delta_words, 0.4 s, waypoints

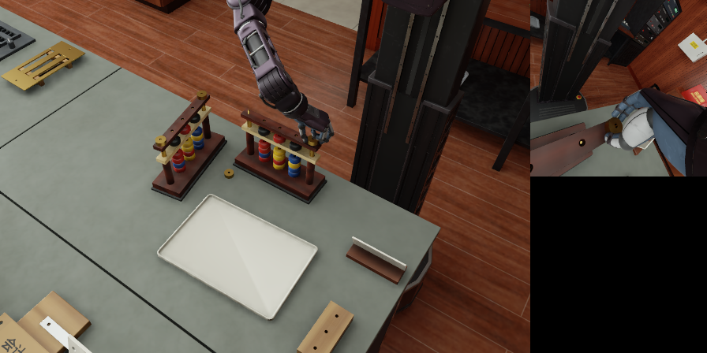R 113 866 889, -1 100 0, 100 1 1, 26, tips 13 20 104, 20 58 105, 5 58 105, -8 34 55, -18 33 49. Base. Camera 1061, -1 75 66, 100 1 0

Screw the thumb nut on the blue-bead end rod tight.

R left 2 near 1 ccw 22 close 21t502519495i499491497m499491497r500500497l500500498 B500500500
